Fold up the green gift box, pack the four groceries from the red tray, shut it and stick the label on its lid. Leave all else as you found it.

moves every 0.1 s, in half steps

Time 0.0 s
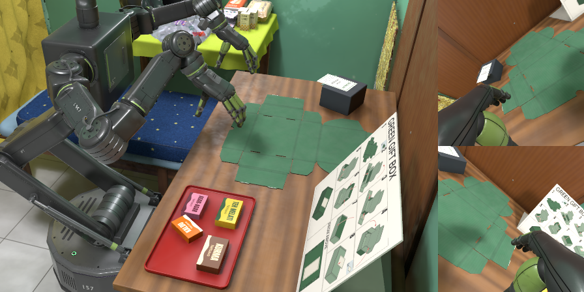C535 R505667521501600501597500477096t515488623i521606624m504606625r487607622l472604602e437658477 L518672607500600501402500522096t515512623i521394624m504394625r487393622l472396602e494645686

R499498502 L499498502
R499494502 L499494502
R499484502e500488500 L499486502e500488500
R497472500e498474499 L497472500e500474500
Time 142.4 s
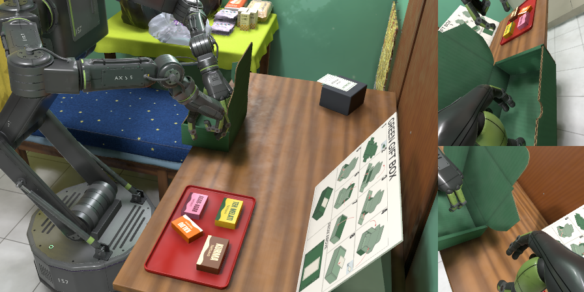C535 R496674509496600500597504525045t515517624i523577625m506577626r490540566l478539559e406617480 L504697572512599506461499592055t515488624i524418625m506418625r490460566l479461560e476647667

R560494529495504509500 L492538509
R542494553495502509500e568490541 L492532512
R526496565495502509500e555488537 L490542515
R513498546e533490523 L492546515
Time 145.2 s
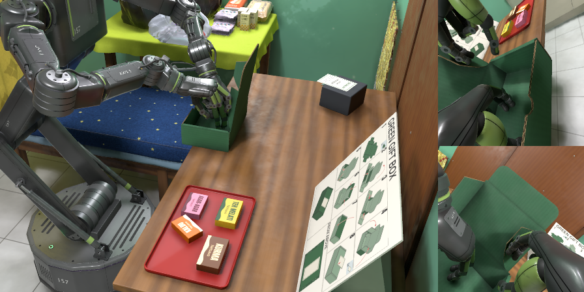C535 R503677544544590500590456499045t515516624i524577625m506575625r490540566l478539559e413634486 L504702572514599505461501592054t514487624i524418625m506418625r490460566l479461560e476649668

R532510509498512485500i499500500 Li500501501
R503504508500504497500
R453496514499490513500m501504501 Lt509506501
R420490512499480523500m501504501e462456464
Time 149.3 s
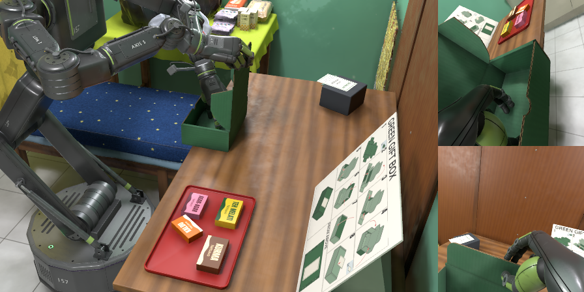C535 R519642549546578541588462473017t515532623i523563624m506565624r490540564l479539559e418623488 L503702572513599505461501592049t516485624i522418625m506424624r491460563l479461557e476648668

Rt502522492i498489496m500489496r500500497 Lt499496500i501504500m500498501
Ri499491497r500500497l501501497 Lt500499501i501503500m500497501r499500497l500500498
Rt502516493i499492498m500493498r500501497 Lt500502501i502502500r499499499l499499499
Rl500500498 Lm500498500
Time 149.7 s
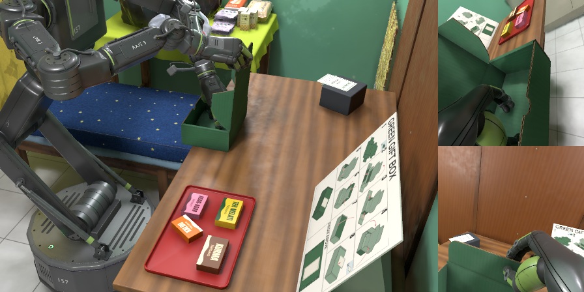C535 R519642549546579541589463473000t516541621i523556623m506554620r490542560l479540555e418623488 L503702572514599504461502592047t515482623i522418625m506421625r490460560l479460554e476648668

Rt501516494i499491498m500496500r500501497l500500498 Lt500503501i502501500m500498500r500499502l500500501
Rt501516494i499489497m499495499l500500498 Lt500504501l501501502
Rt501517493i498488496m499494498r500501498l500501498 Lr500500503l501501502
Ri498486495m499493497r500500498l500501498 Ll501500502
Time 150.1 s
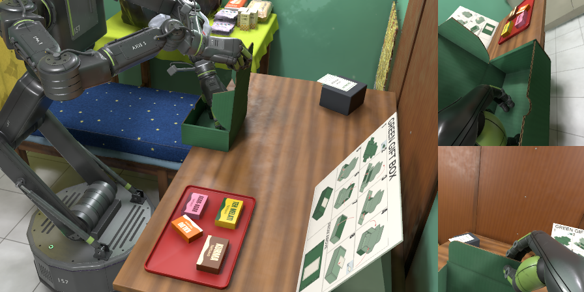C535 R519642549546578542589463473000t517542621i524556624m506554622r490543558l479540553e418623488 L503702572514599504461502592049t515483623i523418625m506420625r490459561l479460555e476648668

Rt501517493i497486495m500492497 Lr500500502l500500502
R498506506497500495500l500501499 Lt501504501m500499500
R489508509493498483500 Li501500501r500500501
R481510513493498475500t501519492i498486494
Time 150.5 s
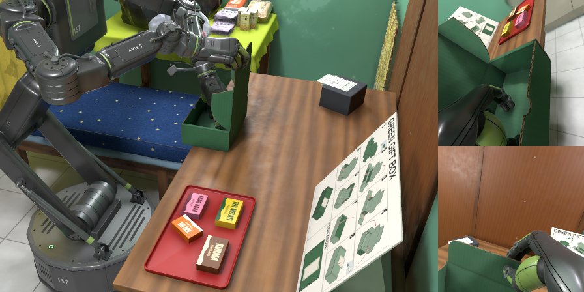C535 R518642549551576540586457474000t517542622i522556625m506553622r490543556l478541551e416625487 L503702572514599504461502592050t514484623i523419625m506419625r490459564l478460558e476648668

R478512513491500471500
R480512514491500471500 Lr500500501
R481512515491498471500i497484494m499491496 Ll501500501
R482512514491498471500e477548501
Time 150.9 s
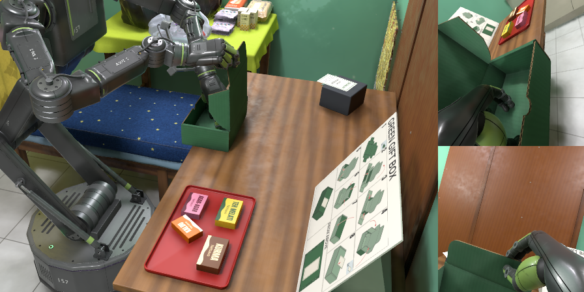C535 R513643551569564534572435478000t517542622i523557625m506553623r490543556l478541551e410636486 L503702572514599504461502592051t513485623i522419625m506419625r490459565l479460558e476648668

R485514514491500468500e476554506
R485516514489500464500
R485516514489498464500
R489516512491498468500t500518492i498482492m500491495
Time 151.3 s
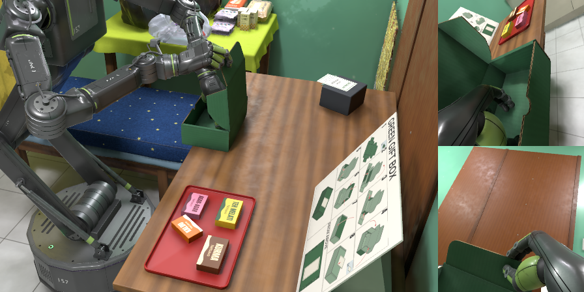C535 R509644552583547530553417484000t517542622i522557626m505553623r490543556l478541551e404648488 L503702572514599504461502592051t513484623i522419625m506419625r490459565l479460559e476648668

R495516512491498474500
R499516510491498476500
R501514511493498478500e487542521
R499516513495500482500e489536519
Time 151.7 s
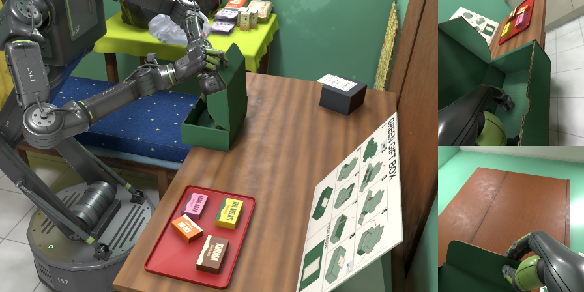C535 R507645552590534527538408488000t518542622i526556626m507552623r490543556l478541551e400658491 L503702572514599504461502592051t513484623i522419625m506419625r490459565l479460559e476648668

R499522513496500486500e490532518
R498526514497498492500t498518492
R497530513
R498534511
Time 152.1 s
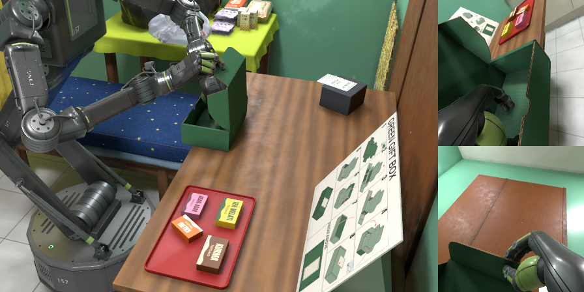C535 R505648553592529527533406490000t517542622i526554625m507553623r490543556l478541551e397662493 L503702572514599504461502592051t513484623i522419625m506419625r490459565l479460559e476649668

R501536511
R501532511t500509496i497493497m499495497
R501524511t501501500i500502501m500499500
R498520511502498504500t502500499i501505501m500502500
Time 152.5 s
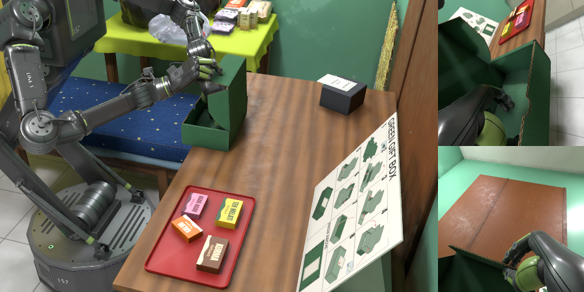C535 R503653554592529527533406490000t515539623i525553625m507555623r490543556l478541551e395665494 L503702572514599504461502592051t513484623i522419625m506419625r490459565l479460559e476649668

R497518513t502498500i502507501m501503501
R496518510500500506500t501490500i501513500m500509500r500499502l500499501
R496516507500500506500t500488501i500513500m500510501r500498504l500499504
R498520506502500507500t499491501i498508500m499509501r500499503l500499503
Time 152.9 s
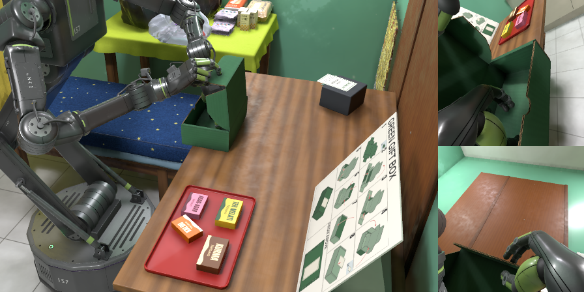C535 R501656555591532527536407490022t516530623i526567625m507566624r490542559l478540554e394665494 L503702572514599504461502592050t513484623i522418625m506419625r490459565l479460559e476649668

R500526506503500508500t499495501i498502500m499506501r500498507l501499505
R506530502504500511500m499503501r500499507l501499504
R510530501505500512500r500499508l501499504
R513530501505498512500m499495500
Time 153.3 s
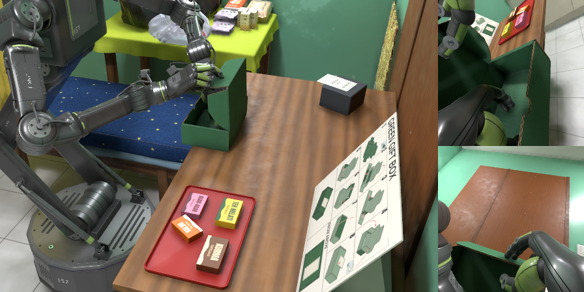C535 R501660555589537528541410487031t515527624i524568625m506578627r490540567l479539558e393666495 L503702572514599504461502592050t513484623i522418625m506419625r490459565l479460559e476649668

R513526501504498511500m499491499r500500501
R514522499501500511500m500488498r500500498l500500501
R517520499501500511500m500486497r500500498
R500508500504502511500m500485497e504486490
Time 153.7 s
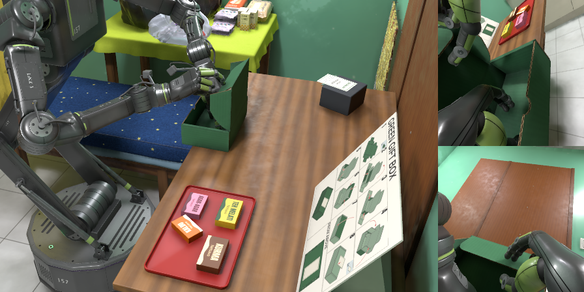C535 R503664555586542529547413486027t515527624i524568625m506570626r490540566l479539559e394666495 L503702572514599504461502592050t513484623i522418625m506419625r490459565l479460559e476649668

R469486505502504513500m499488497e494472476
R452476503500508518500
R454482497499510528500
R459494486494510532500t500487500i500513500m500515501
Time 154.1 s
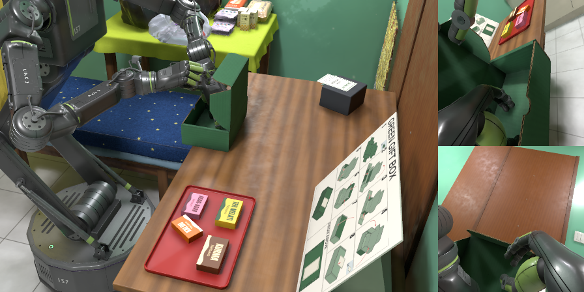C535 R494661556581553525557420483022t515527624i524568625m506561623r490540566l479539560e392659489 L503702572514599504461502592051t513484623i522418625m506419625r490459565l479460559e476648668

R464504468486508531500t500483501i500517501m501522502
R467510450482504530500m501520501
R468514437476500527500t500492500
R467518431475498526500m500504500
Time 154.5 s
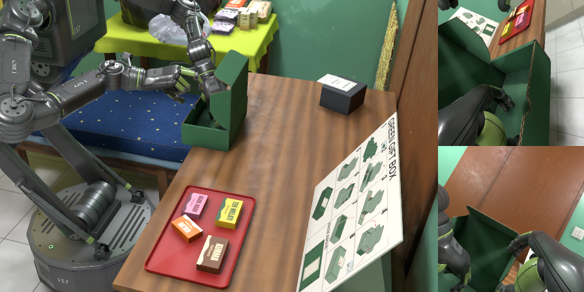C535 R483664544567573512574434492058t515510625i524584626m506583625r490540566l479539560e387647481 L503702572514599504461502592051t513484623i522419625m506419625r490459565l479460559e476648668

R466518430475496526500
R468518430472498526500
R468518430472498526500
R477514448480498520500
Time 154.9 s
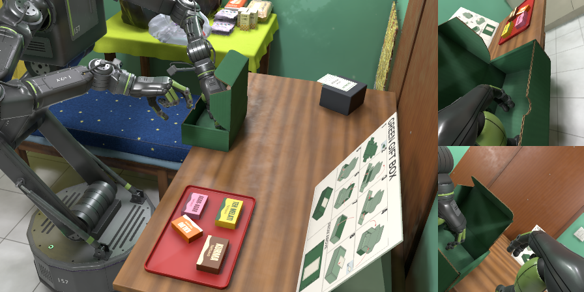C535 R475668528552585497585448505060t515509624i524584626m506584625r490540566l479539560e375633475 L503702572514599504461502592051t513484623i522419625m506419625r490459565l479460559e476648668

R491506476491500511500
hold
R506502502
hold
hold
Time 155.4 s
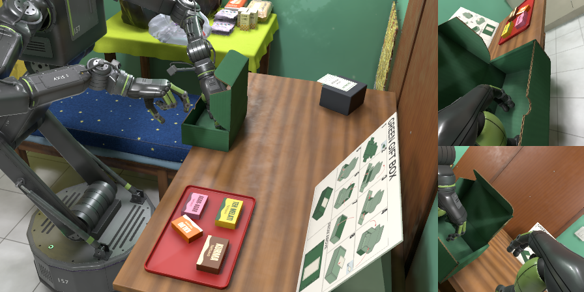C535 R474668526550587495587451506060t515509624i524584626m506584625r490540566l479539560e373631475 L503702572514599504461502592051t513484623i522419625m506419625r490459565l479460559e476648668

hold
R507502501
hold
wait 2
L502516510503498503500
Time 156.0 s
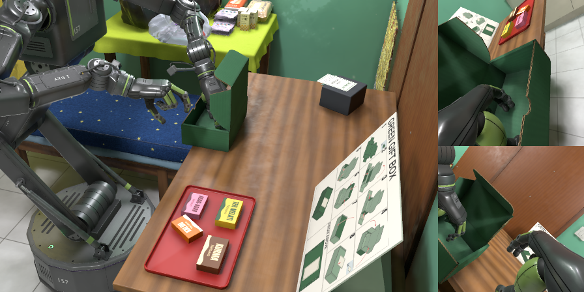C535 R474668526550587495587451506060t515509624i524584626m506584625r490540566l479539560e374631475 L503702572514599504461502592050t514484623i522418625m506419625r490459565l479460559e476648668

L507490504499494502500t502501501r500501501l500501501
L514480496490488499500t501497500i501503500m500502500
L514476491484484497500t501490500i500505500m500504500r500500498l500500498
L509482489480480496500t501488499i500506500m500506499r500500497
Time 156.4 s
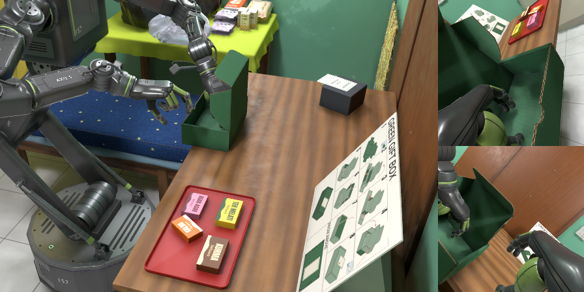C535 R475669526549587495587451506060t515509624i524584626m506584625r490540566l479539560e374631475 L506699570514599497452509587044t515480624i524421625m506421625r490460564l479461558e475649669

L511488488478478494500t500503500i500501500m500501500r500500501l500500501
L513494488480478496500r500500502l500500502
L516496488479478497500t499508501
L516496488477478496500r500500501
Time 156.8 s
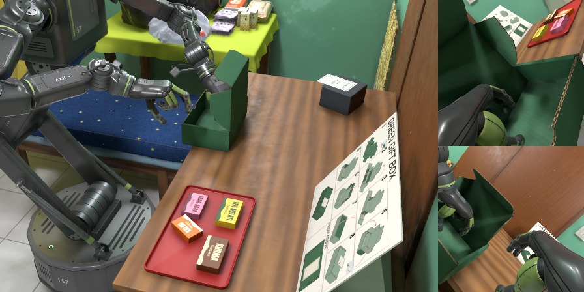C535 R475669526549587495587451506060t515509624i524584626m506584625r490540566l479539560e374631475 L509698567518597486440522577047t515484624i524422625m506422625r490460566l479461559e472656669

L515496486480478496500
L522496487487486497500
L533498489e507494483
Re503490497 L540498490
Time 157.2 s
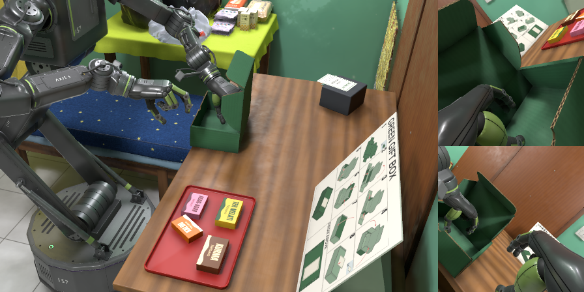C535 R475669526549587495587451506060t515509624i524584626m506584625r490540566l479539560e374631475 L516697563522595478433531568048t515485625i524421625m506422625r490460566l479461559e470659667

L539498492
L539498492
L538498490
L538498490
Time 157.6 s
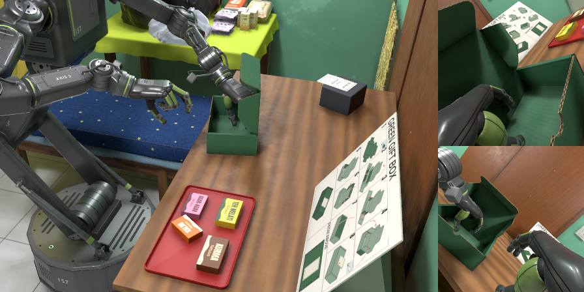C535 R475669526549587495587451506060t515509624i524584626m506584625r490540566l479539560e374630475 L525697561521595478433531568048t515485625i524421625m506422625r490460566l479461559e472656662

L533498492
L521496497
L507498501
hold
hold
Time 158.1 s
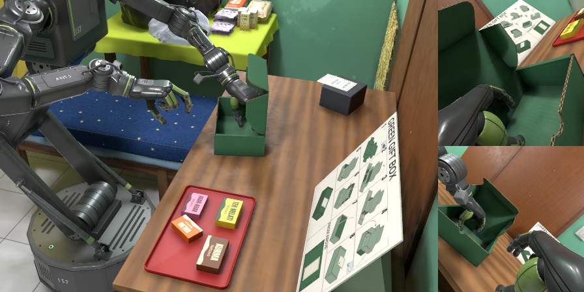C535 R475669526549587495587451506060t515509624i524584626m506584625r490540566l479539560e374630475 L529697560521595478433531568048t515485625i524421625m506422625r490460566l479461559e473655659

hold
hold
L497496503
L496496505
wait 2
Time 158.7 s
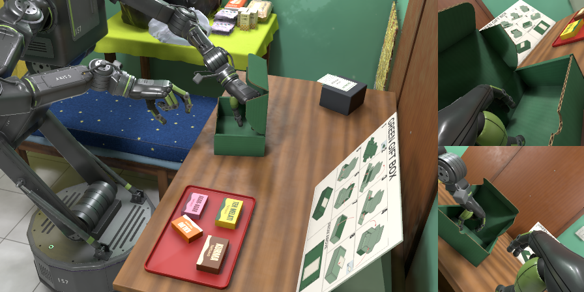C535 R475669526549587495587451506060t515509624i524584626m506584625r490540566l479539560e374630475 L528697560521595478433531568048t515485625i524421625m506422625r490460566l479461559e473655659

hold
R499500459496504507500t500496500i499504499m500504500 L493478499514492502500
R502502416495510514500 L486458498529488504500
R502502398494514516500 L473438495531494504500
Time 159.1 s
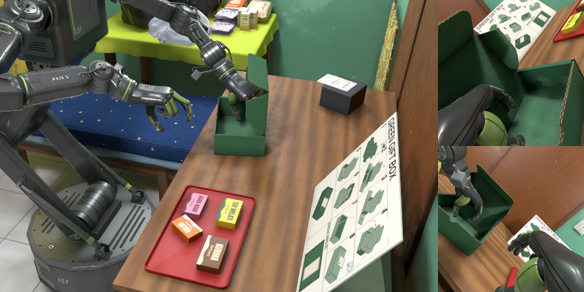C535 R475670514543590491590457503066t515506624i523588625m506587625r490540566l479539560e371626474 L526691560521598492429521567048t515485625i524421625m506422625r490460566l479461559e475651656

R502502398493514517500i500501500 L459434501530500499500
R502502401494514519500 L447434518522504496500e517458502
R503502402495514517500 L440442538514502491500t500493500i500506500m500506500e513470527
R502502403493514517500 L443460565502490483500t500488500i500512500m500512500
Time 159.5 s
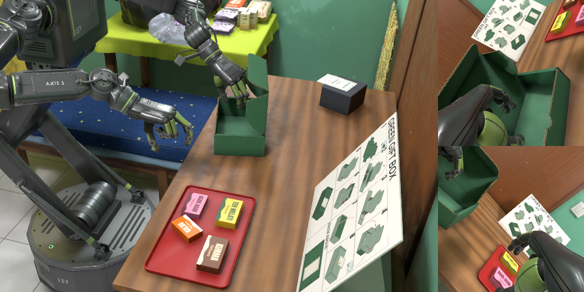C535 R475671494531594485595468496067t515506624i523588625m506588625r490540566l479539560e367622474 L516679564524597505431514571046t515484625i524423625m506423625r490460566l479461559e478643656

R503504402493514517500 L449478586493482478500t500495500i500505500m500505500
R503502402493514517500 L463488600489476477500t500494499i500502500m500502500r500500499l500500499
R503502402493514517500 L474492605487474475500t500497500i500503500m500503500r499500500l501500500
R502504401493514517500 L483496607488474474500t500497499i500503499m500503499r500500499e472518587
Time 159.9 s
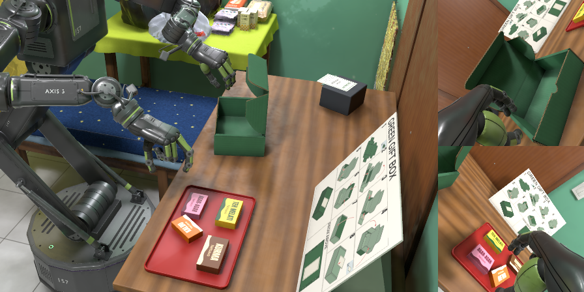C535 R475672469514596477597483486067t515506624i523588625m506588625r490540566l479539560e369622474 L508675587543590503424535555028t515474624i524431625m506431625r490460566l479461559e475648674

R503504399493514517500 L490496608488476474500t501494499i500505499m500504499r500499498l500500499e467510586
R505502400493514517500 L501492605487476475500t500499500i500501500m500501500r500499500l500500501e464508580
R505502400493514517500 L513490604487474475500t500495499i500502500m500502500r500500499l500500499e462504576
R502504401493514517500 L525484599488474474500t500501500i500499500m500499500r500500501l500500501e465496568
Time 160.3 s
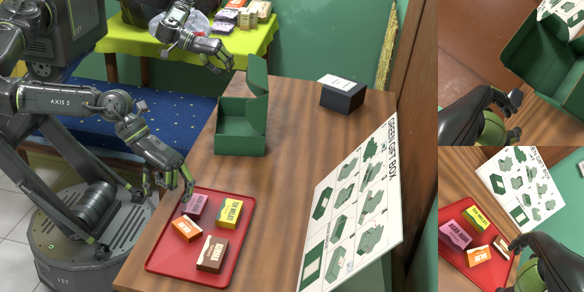C535 R475674446498596473597495476067t515506624i523588625m506588625r490540566l479539560e377623474 L511673609559581504424554536022t515470624i524434625m506433625r490459565l479461559e467649692

R502502406492514515500 L536480595488474474500t500496499i500502500m500502500r500500499l500500499e466492563
R501500445495508509500 L540480594488476474500t500501500i500499500m500500501r500500501l500500501e467490556
R499498483 L538482587489478477500t500496500i500502500m500502500r500500499l501500499e469490547
L522486554492486485500t500503501i500500501m500500501r500500501l501500501e482494524
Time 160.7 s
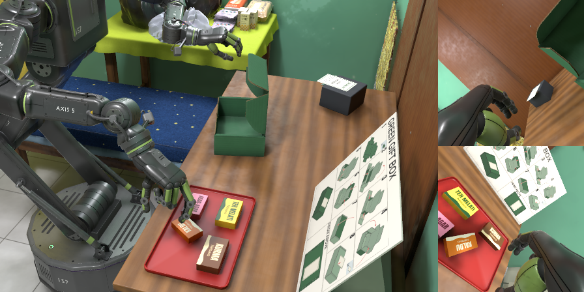C535 R476674436491595471596500471067t515506624i523588625m506588625r490540566l479539560e383624475 L520669628572569509430570517019t515469623i524434625m506434625r490460565l479461559e460647705

Le495498506
Li500499500m500499500l500500501
L499500502
L499500502
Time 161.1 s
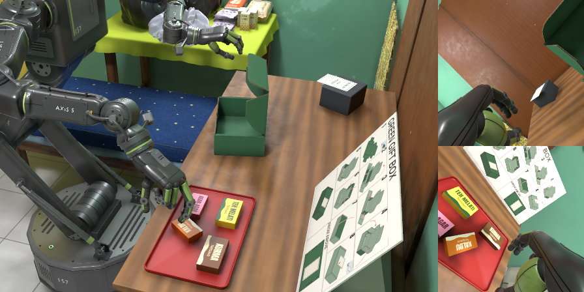C535 R476675436491595471596500471067t515506624i523588625m506588625r490540566l479539560e383624475 L520669629572568509431571517023t515472624i524434625m506433625r490459566l479461560e459647706

hold
Lt500501500
R497494503
R495492503
R493492502
hold
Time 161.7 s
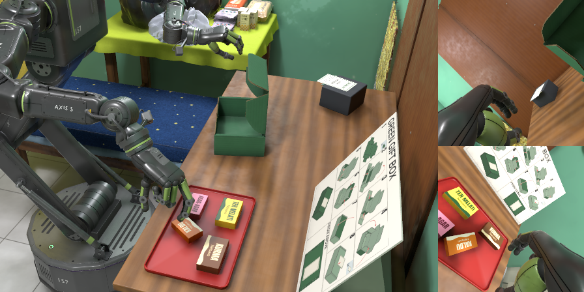C535 R475674436491595470596500471067t515506624i523588625m506588625r490540566l479539560e382624474 L520669629572568509431571517024t515473624i524434625m506433625r490459566l479461560e459647706

hold
hold
B503500500
B513502500
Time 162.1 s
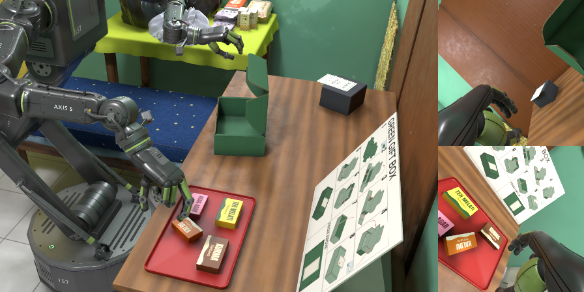C535 R475673436492595470596500471067t515506624i523588625m506588625r490540566l479539560e383624474 L520668629572568509431571517024t515473624i524434625m506433625r490459566l479461560e460647706

B526503500
B537505501
B543505501
B544505501
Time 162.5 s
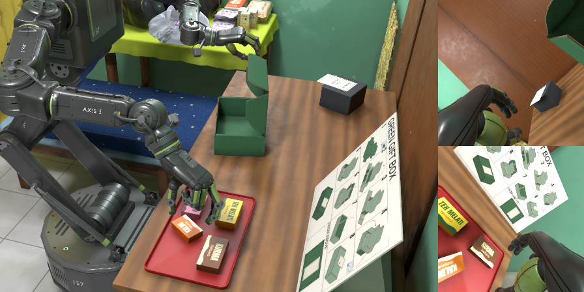C535 R493674433491595471596500472067t515506624i523588625m506588625r490540566l479539560e398624472 L537669626572569509431570516024t515473624i524434625m506433625r490459566l479461560e474647704

B538505501
B525504501
B511501500
hold
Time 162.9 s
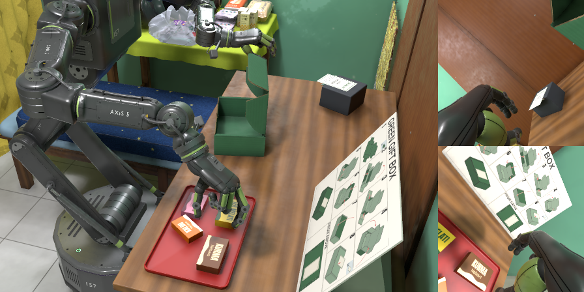C535 R503674432491595470596500472067t515506624i523588625m506588625r490540566l479539560e409623470 L547669625572569509431570516024t515473624i524434625m506433625r490459566l479461560e485647702

hold
hold
hold
hold
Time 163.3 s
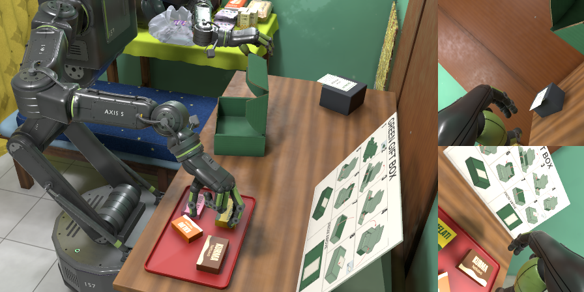C535 R501674432491595471596500472067t515506624i523588625m506588625r490540566l479539560e409624470 L546669625572568510431571516024t515473624i524434625m506433625r490459566l479461560e485647702

hold
hold
hold
hold
